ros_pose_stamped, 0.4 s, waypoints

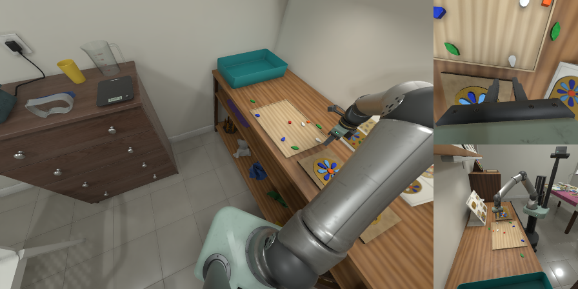R 592 -175 62, -1 0 -100, 84 -54 0, 29. Base. Camera -1 177 640, 52 21 -82, 38 -93 0
pose: {position: {x: 0.5917, y: -0.1753, z: 0.0623}, orientation: {x: 0.877, y: 0.481, z: -0.004, w: 0.000}}
gripper: {position: 0.0288}
base: {forward: 0.0000, left: 0.0000, turn_left: 0.000}

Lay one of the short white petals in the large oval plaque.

pose: {position: {x: 0.6309, y: -0.1513, z: 0.0378}, orientation: {x: 0.875, y: 0.485, z: 0.001, w: 0.001}}
base: {forward: -0.0001, left: 0.0000, turn_left: 0.000}
